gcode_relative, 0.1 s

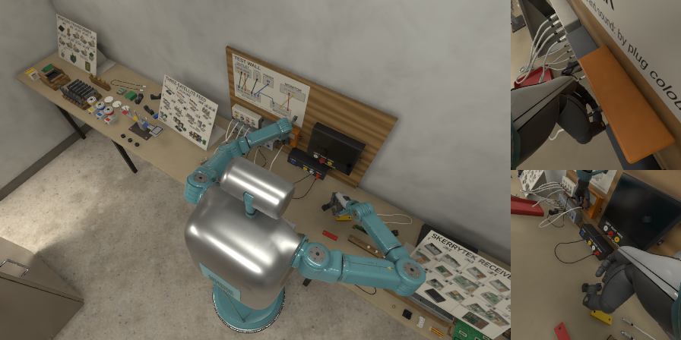R 414 -204 182, -14 23 -96, 84 54 1, 11, tips 18 29 107, 17 66 107, 6 43 74. L 627 170 163, 29 -44 -85, 4 -88 47, 0, tips 17 -37 105, 19 -56 108, 7 -45 63. Base. Camera -274 -221 1418, 45 29 -84, 55 -83 1

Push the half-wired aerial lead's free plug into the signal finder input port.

T2 G91 G1 X0.0 Y0.0 Z0.0 A0.0 B0.0 C0.0 S0.3
